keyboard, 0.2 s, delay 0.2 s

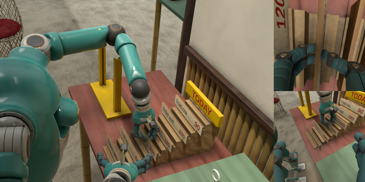R -3 744 678, 7 46 88, 100 0 -8, 126, tips 0 -75 146, 12 74 147, -12 74 147. L 81 927 955, 16 98 -7, -91 12 -40, 2, tips 0 9 142, 12 -10 145, -12 -10 145. Base. Camera 1022, 3 59 81, 100 -5 0

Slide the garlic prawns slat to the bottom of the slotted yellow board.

L> r31 w1 x2
